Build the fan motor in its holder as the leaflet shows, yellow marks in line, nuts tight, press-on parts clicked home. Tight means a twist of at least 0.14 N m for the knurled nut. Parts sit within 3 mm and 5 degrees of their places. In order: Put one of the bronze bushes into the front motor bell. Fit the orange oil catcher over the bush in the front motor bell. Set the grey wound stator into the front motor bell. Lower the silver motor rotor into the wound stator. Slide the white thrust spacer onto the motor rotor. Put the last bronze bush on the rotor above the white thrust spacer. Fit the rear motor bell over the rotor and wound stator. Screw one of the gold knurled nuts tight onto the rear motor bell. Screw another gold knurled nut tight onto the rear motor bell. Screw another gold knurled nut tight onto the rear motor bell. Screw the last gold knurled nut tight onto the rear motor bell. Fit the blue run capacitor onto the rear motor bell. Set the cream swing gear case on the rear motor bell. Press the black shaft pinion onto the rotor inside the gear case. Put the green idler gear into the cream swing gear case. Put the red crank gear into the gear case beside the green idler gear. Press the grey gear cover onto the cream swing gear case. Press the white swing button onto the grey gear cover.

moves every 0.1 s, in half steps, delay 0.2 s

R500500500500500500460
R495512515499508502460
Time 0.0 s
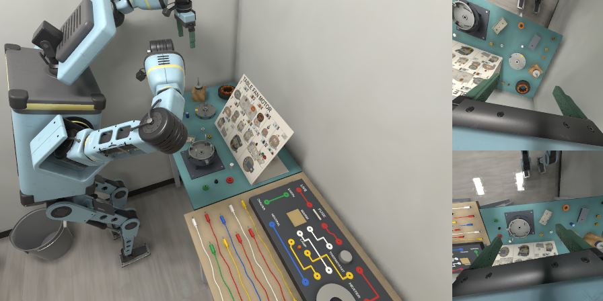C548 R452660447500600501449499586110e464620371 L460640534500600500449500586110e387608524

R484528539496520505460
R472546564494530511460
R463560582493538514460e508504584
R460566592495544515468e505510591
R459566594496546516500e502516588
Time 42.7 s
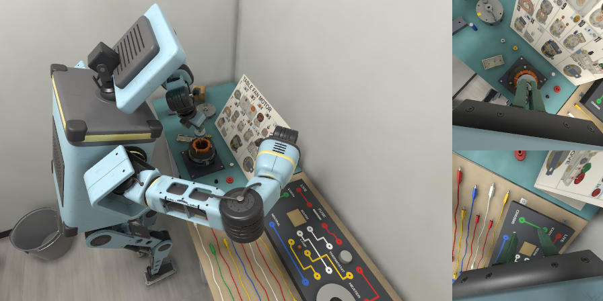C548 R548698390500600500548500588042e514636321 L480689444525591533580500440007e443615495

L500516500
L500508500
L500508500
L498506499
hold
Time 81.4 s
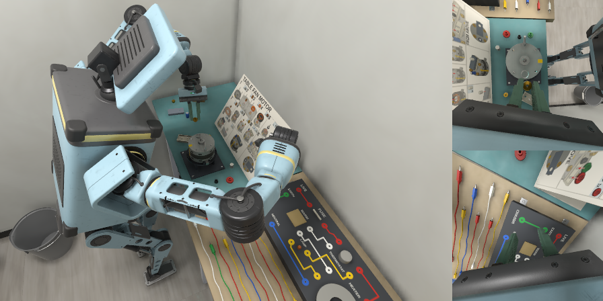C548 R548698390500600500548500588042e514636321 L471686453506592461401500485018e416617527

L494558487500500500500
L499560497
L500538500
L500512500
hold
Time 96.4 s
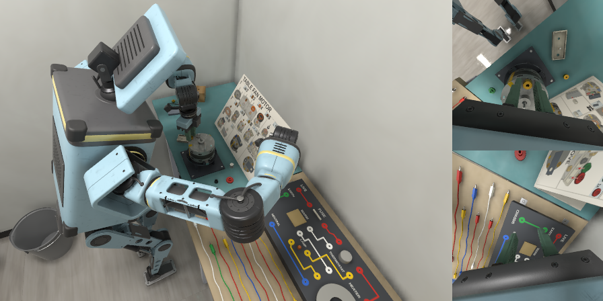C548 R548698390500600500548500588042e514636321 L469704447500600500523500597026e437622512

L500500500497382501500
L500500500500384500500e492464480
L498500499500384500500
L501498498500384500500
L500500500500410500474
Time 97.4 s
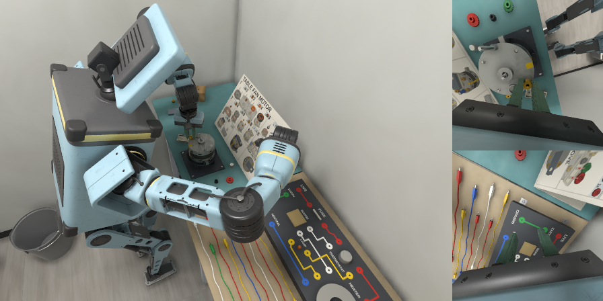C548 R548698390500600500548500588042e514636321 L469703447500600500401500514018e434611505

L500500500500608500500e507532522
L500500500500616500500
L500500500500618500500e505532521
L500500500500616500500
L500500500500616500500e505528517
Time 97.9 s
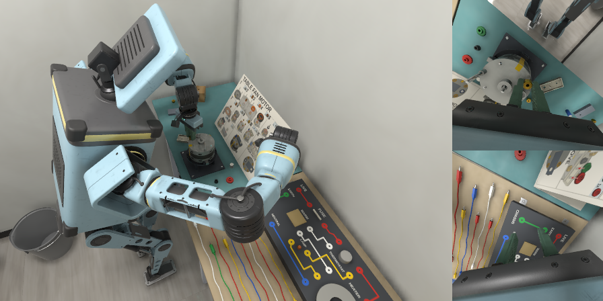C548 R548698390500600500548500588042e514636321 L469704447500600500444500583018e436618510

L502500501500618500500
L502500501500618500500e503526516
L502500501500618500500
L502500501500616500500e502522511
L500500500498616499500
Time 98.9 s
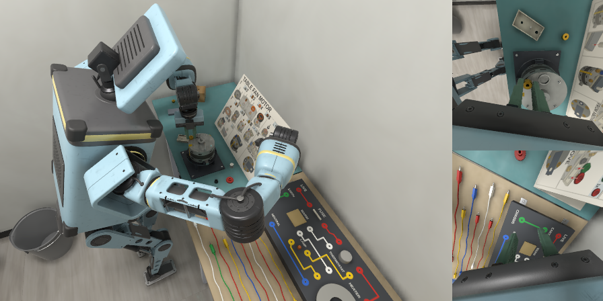C548 R548698390500600500548500588042e514636321 L469704447500600500600500494018e438632516

L500500500500618500500
L500500500501618498500e502518505
L500500500501618498500
L500500500500616500500e501514503
L500500500500618500500
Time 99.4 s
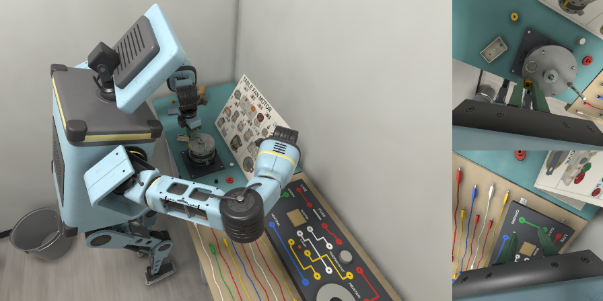C548 R548699390500600500548500588042e514637321 L469704447500600500537500407018e439638517

L500500500500618500500e501512503
L500500500500618500500
L500500500500590500500
L500500500500544500500
hold
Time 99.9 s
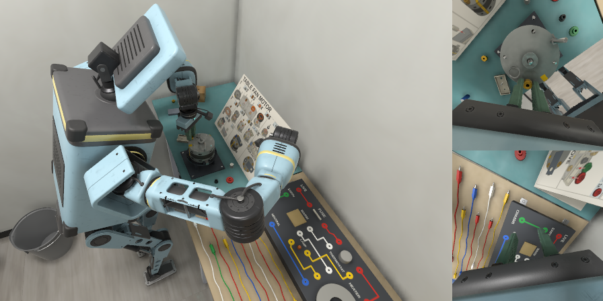C548 R548698390500600500548500588042e514636321 L469704447500600500435500424018e439642518

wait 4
L502502501
hold
hold
L500502500500500500510
L500502500500500500508e497492501
hold
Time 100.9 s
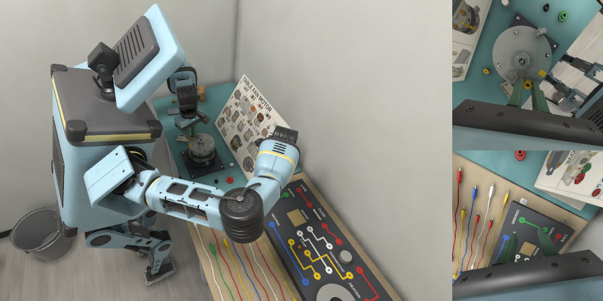C548 R548698390500600500548500588042e514636321 L469704447500600500427500432019e439642518

hold
L500500500500472500500
L500500500500426500500
L500500500500394500500e498486499
L500500500500384500500
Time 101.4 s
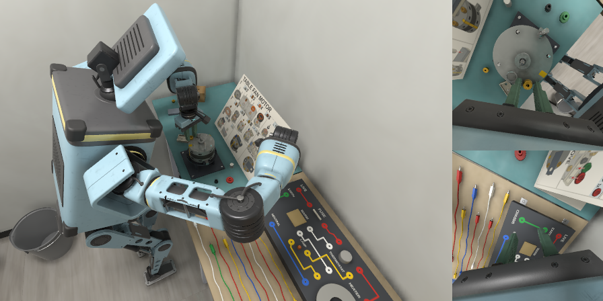C548 R548698390500600500548500588042e514636321 L469704447500600500439500421026e439641518

L500498500500382500500e499484497
L500500500500382500500
L500500500500380500500e497480497
L500498500500382500500
L500500500499382502500e498480495
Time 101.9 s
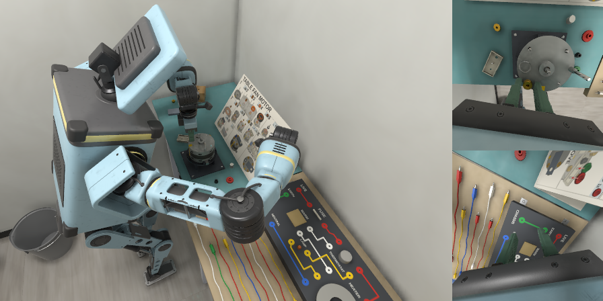C548 R548698390500600500548500588042e514636321 L469704447500600500543500410026e439636517

L500504500499382502500
L500500500500384500500
L500500500500382500500e498478495
L500498500500382500500
L500500500500382500500e496476492
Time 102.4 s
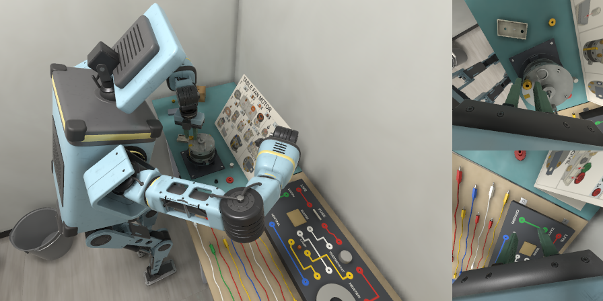C548 R548698390500600500548500588042e514636321 L469704447500600500600500499026e438631515

L500500500500382500500
L500500500499382502500e496478492
L500500500497382501500
L500500500500382500500e495474490
L498500499500382500500
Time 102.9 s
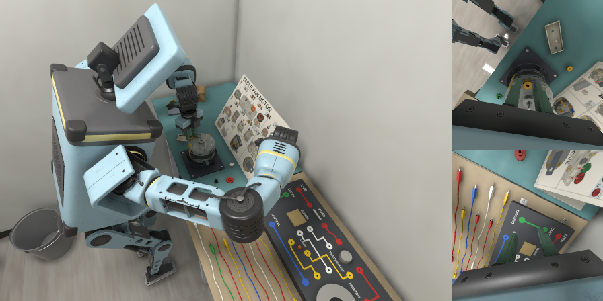C548 R548698390500600500548500588042e514636321 L469704447500600500544500590026e437625513

L498500499500382500500e495470483
L500500500500382500500
L500500500499382502500e494466481
L500500500499382502500
L500500500500384500500
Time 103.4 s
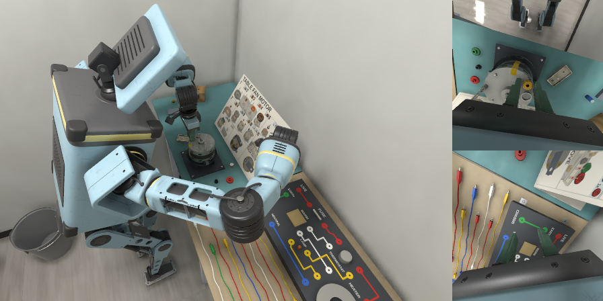C548 R548698390500600500548500588042e514636321 L469704447500600500438500578026e436617509

L500500500500410500474
L500500500500456500500
hold
hold
L500500500500528500500e501504503
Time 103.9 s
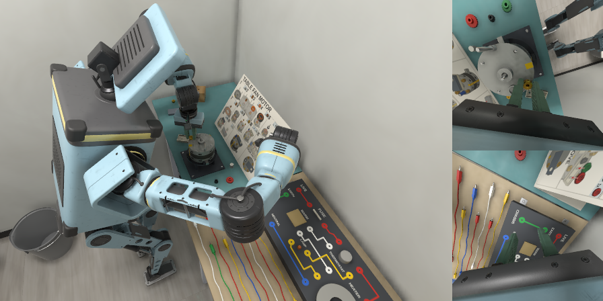C548 R548698390500600500548500588042e514636321 L469704447500600500401500515017e435612506

L500500500500574500500
L500500500500606500500e506530519
L500500500500618500500
L500500500500618500500e506532519
L500500500498616499500
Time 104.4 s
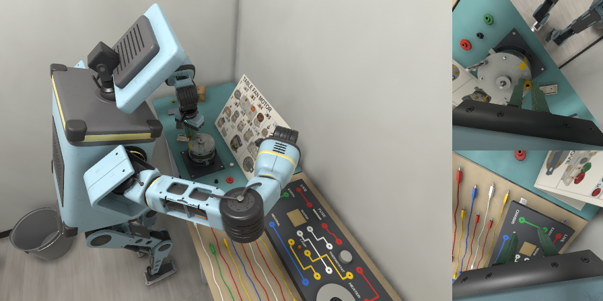C548 R548698390500600500548500588042e514637321 L469704447500600500427500568017e436618509

L500500500498616499500e503526516
L500500500500618500500
L500500500501618498500e506526508
L500500500500618500500
L500500500500618500500e504522508
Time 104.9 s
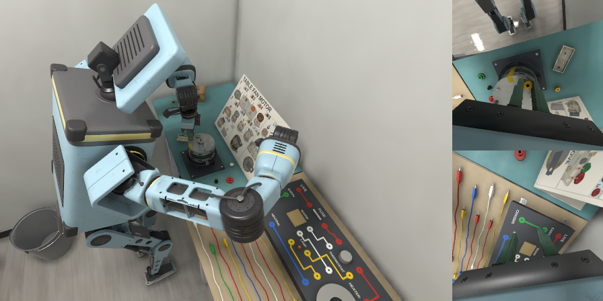C548 R548698390500600500548500588042e514636321 L469704447500600500528500596017e437625513

L500500500500618500500
L500500500500618500500e500518511
L502500501500618500500
L502500501500616500500
L502500501499618497500e500516506
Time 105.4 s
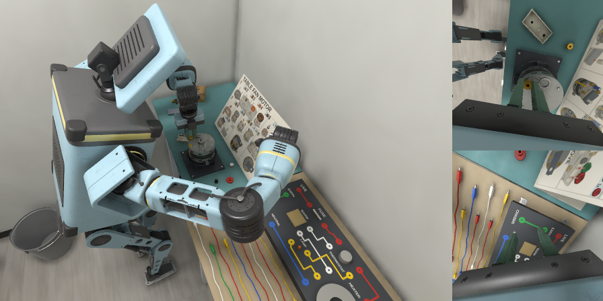C548 R548698390500600500548500588042e514636321 L469704447500600500599500516017e438632516

L500500500499618497500
L500500500501618498500
L502500501500618500500e503516503
L502500501500618500500
L502500501501618498500e501512503
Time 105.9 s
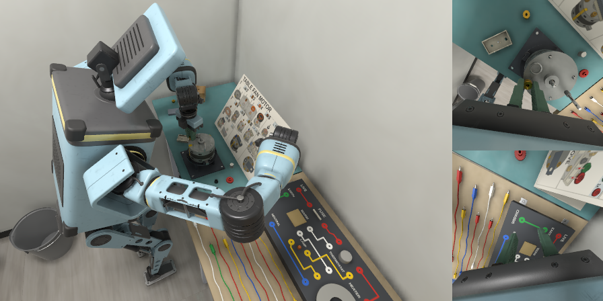C548 R548698390500600500548500588042e514636321 L469704447500600500557500418017e439637517

L502500501501618498500
L502500501501616498500
L502500501500616500500e501512503
L502500501500592500500
L502500501501544498500
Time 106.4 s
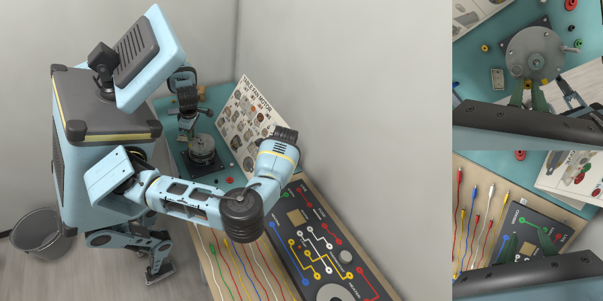C548 R548698390500600500548500588042e514636321 L469704447500600500451500413017e439641518

hold
hold
L502500501500498500510
hold
hold
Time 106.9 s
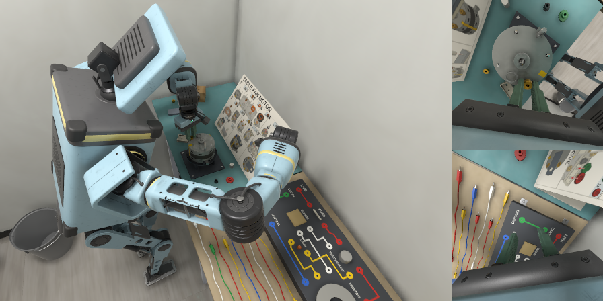C548 R548698390500600500548500588042e514636321 L469704447500600500427500432017e439642518

hold
L498500499500492500500
L498500499500450500500
L500500500500406500500e498488499
L500500500500388500500
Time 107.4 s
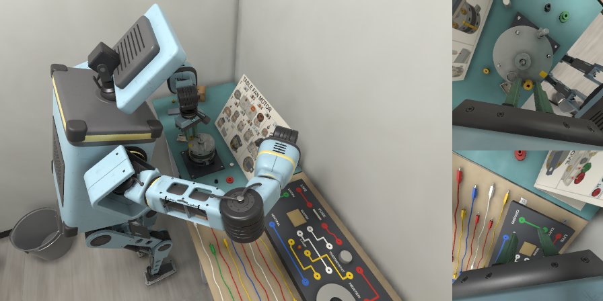C548 R548698390500600500548500588042e514636321 L469704447500600500433500426027e439641518

L500500500500382500500e496480499
L500502500500382500500
L500500500500382500500
L500500500497382501500e497482497
L500498500500382500500
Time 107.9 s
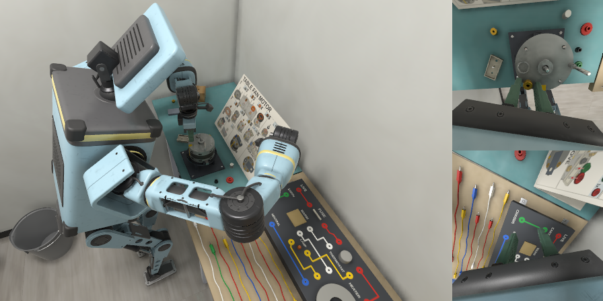C548 R548698390500600500548500588042e514636321 L469705447500600500533500406027e439638517

L500500500500382500500
L498500499500382500500e498480495
L500500500499382502500
L501500498499382502500
L500502500500384500500e500482494
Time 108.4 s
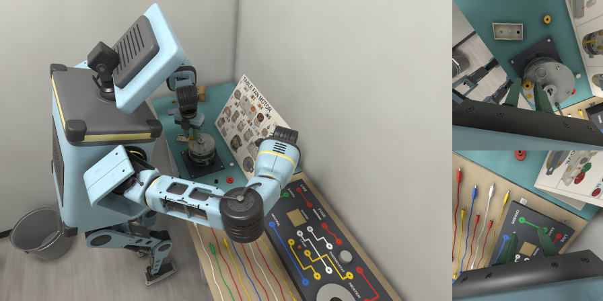C548 R548698390500600500548500588042e514636321 L469704447500600500599500489027e438632516

L500500500500382500500e494470492
L500498500500382500500
L500500500500384500500
L500500500499382502500e498478489
L500500500499382502500
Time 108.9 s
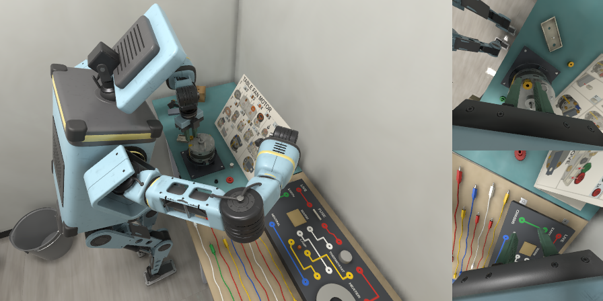C548 R548698390500600500548500588042e514636321 L469704447500600500553500585027e437626514

L500500500500382500500e493470489
L498500499500382500500
L500500500500384500500
L500500500500382500500e493468483
L500500500500382500500
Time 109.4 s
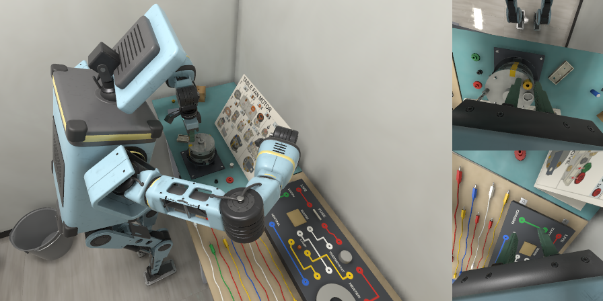C548 R548698390500600500548500588042e514636321 L469704447500600500447500585027e436619510

L500500500500392500473
L500500500500432500500e496480488
hold
L500498500500496500500
L500498500500508500500
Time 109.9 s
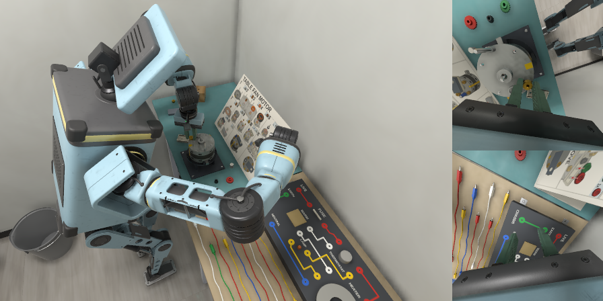C548 R548698390500600500548500588042e513636321 L469705447500600500401500515017e435613506

L500498500500548500500
L500498500500590500500e504524518
L500498500500610500500
L500498500500614500500e504528518
L500498500500612500500
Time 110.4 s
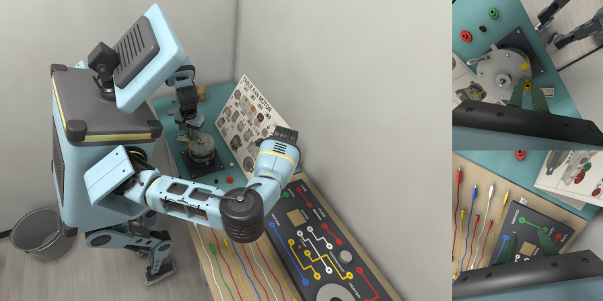C548 R548698390500600500548500588042e513636321 L469705447500600500418500557017e436618509

L500498500500612500500e503524514
L500498500498612499500
L500498500500612500500e501522515
L500498500500614500500
L500498500500612500500e503522510
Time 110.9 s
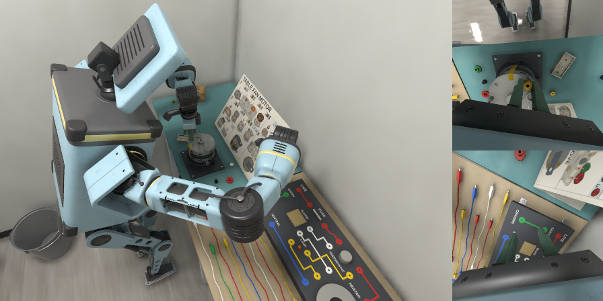C548 R548698390500600500548500588042e514636321 L469705447500600500511500599017e437625513

L500498500500612500500
L500498500500612500500e504518508
L500498500500612500500
L500498500501614498500e502518505
L500498500501612498500
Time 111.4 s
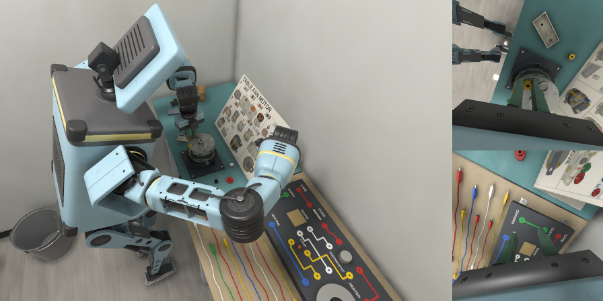C548 R548698390500600500548500588042e513636321 L469705447500600500593500538017e438631515

L500498500500612500500e500512506
L500498500500614500500
L500498500500610500500
L500498500500592500500e501512504
L500498500500574500500
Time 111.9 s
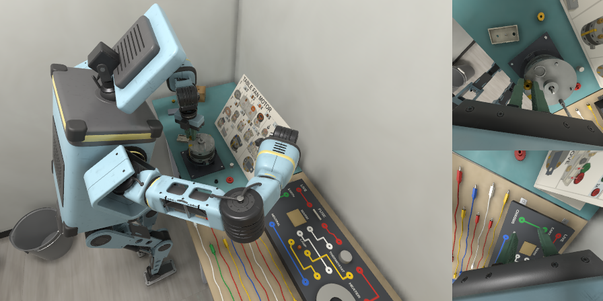C548 R548698390500600500548500588042e514636321 L469705447500600500578500437017e439636517

L500498500500566500500
L500498500500566500500
L500498500500564500500e499502504
L500498500500560500500
L500498500500538500500
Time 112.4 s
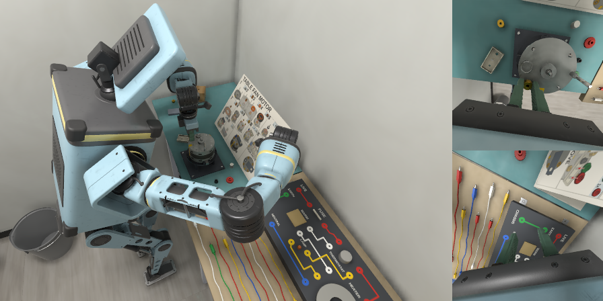C548 R548698390500600500548500588042e514636321 L469705447500600500520500402017e439639517

L500498500500514500500
hold
hold
hold
hold
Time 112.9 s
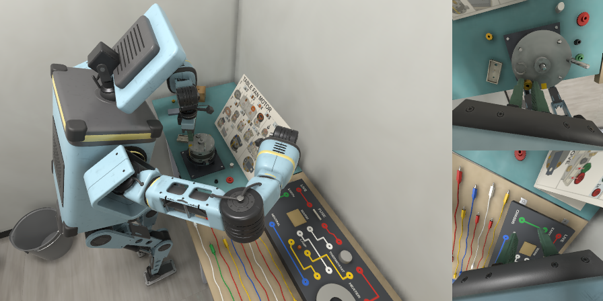C548 R548698390500600500548500588042e514636321 L469705447500600500497500400017e439639517

L500496500
hold
hold
L500496500500528500500
L500496500500550500500
L500496500500538500500
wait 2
L500498500
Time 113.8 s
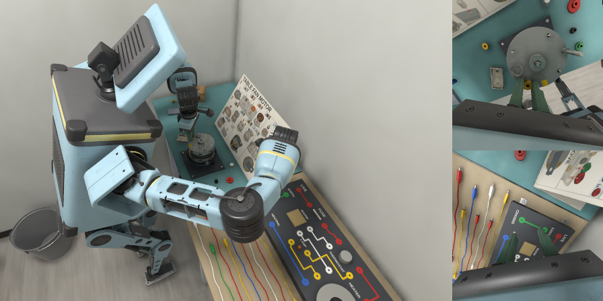C548 R548698390500600500548500588042e514636321 L469705447500600500474500403017e439641518

L500502500500502500510
L500502500500502500509
hold
hold
L500496500
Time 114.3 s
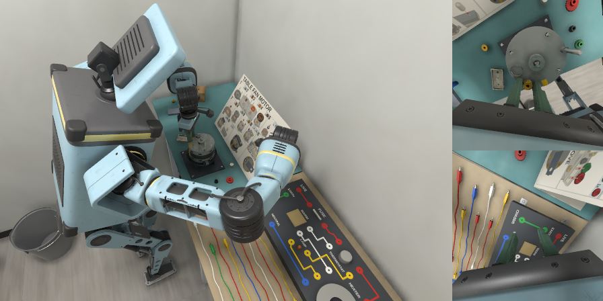C548 R548698390500600500548500588042e514636321 L469705447500600500473500404026e439641518

L500470500e496480501
L499442502e489462502
L499428504500494500500e484456503
L500430511500488500500
L503456533500484500500
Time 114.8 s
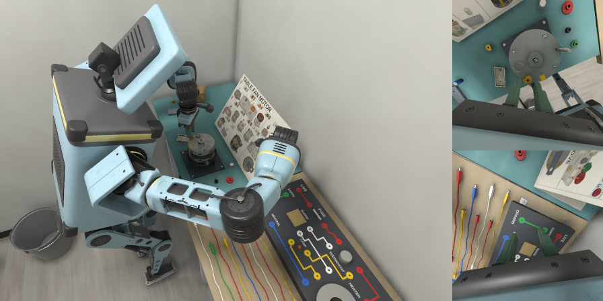C548 R548698390500600500548500588042e513636321 L469694448500600500475500403026e437634518

L504476559500480500500
L505484587500472500500
L508486603500468500500e436500556
L507490592500472500500e441500545
L505494568500480500500e458502529
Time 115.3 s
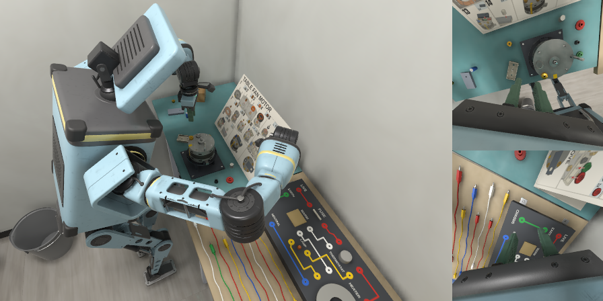C548 R548698390500600500548500588042e514636321 L470686466500600500497500400026e425632528

L504496537502488501500e478502515
hold
hold
hold
hold
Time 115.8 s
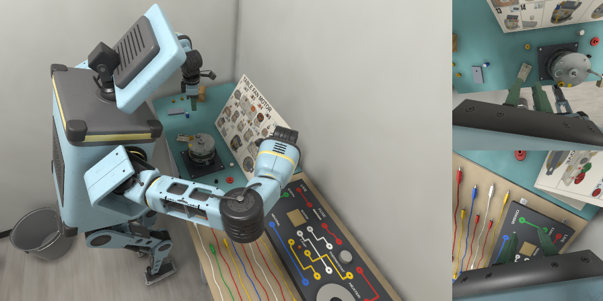C548 R548698390500600500548500588042e514636321 L471685475500600500507500400026e419632532

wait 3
L501502498
hold
L500500500
hold
B499499500
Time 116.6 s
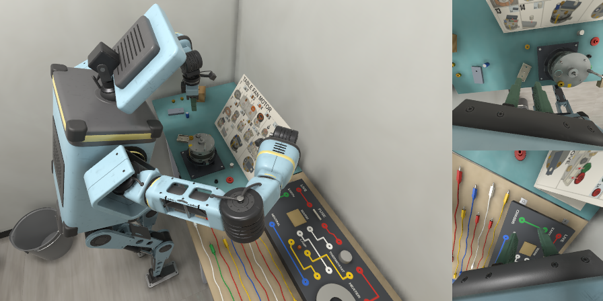C548 R548698390500600500548500588042e514636321 L471686475500600500507500400026e420632532

B495494500
B489487500
B484480500
B480474499
B477470499
B474468500
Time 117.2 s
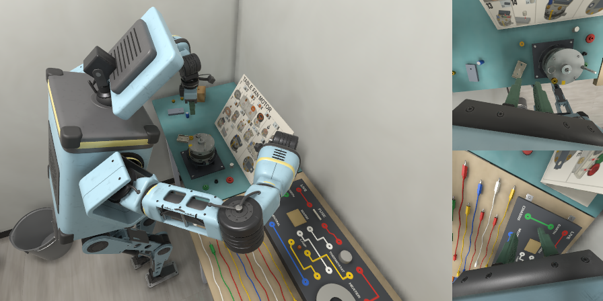C548 R547698380500600500548500588042e512636311 L469686465500600500507500400026e418632522

B473467500
B474468500
B476470500
B480473499
B483478499
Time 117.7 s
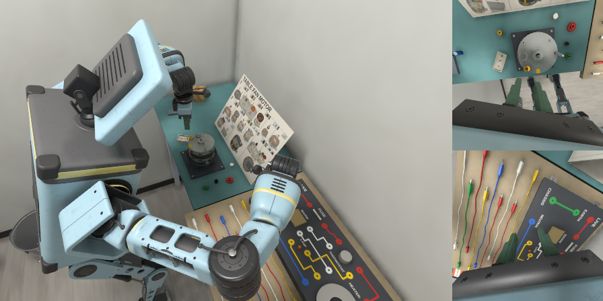C548 R543698357500600500548500588042e508636288 L466685442500600500507500400026e415632500

B488485500
B493492500
hold
hold
hold
